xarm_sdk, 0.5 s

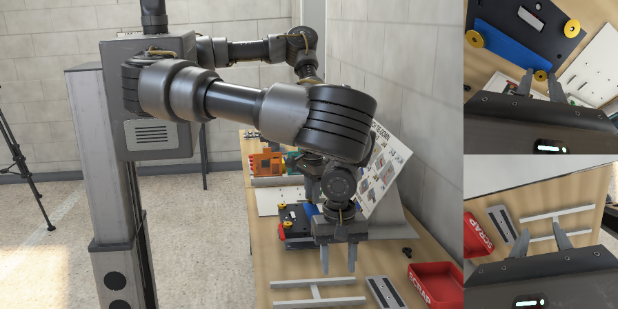R 440 -278 96, 1 0 -100, -100 -3 -1, 46. L 452 92 94, 0 0 -100, -33 94 0, 31. Base. Camera 232 -1069 637, -1 95 -32, 100 -1 -6
right.set_servo_cartesian([439.8, -277.9, 95.7, -179.7, 0.1, -88.4])
right.set_gripper_position(359)
left.set_servo_cartesian([452.5, 91.9, 93.7, 180.0, 0.0, -160.8])
left.set_gripper_position(241)
base.move(0.0, 0.0, 0.0)

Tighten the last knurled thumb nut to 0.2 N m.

left.set_servo_cartesian([452.8, 91.1, 91.1, 179.8, -0.1, -112.8])
base.move(-0.1, 0.0, 0.0)
